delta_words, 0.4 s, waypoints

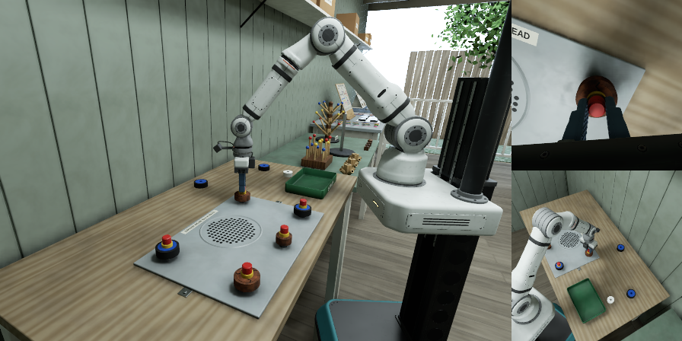R -42 390 952, 0 100 1, 3 -1 100, 21. Base. Camera 448, 1 32 95, 100 -2 0

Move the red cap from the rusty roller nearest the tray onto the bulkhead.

R left 1 up 20 tipaway 0 close 12 B500500500
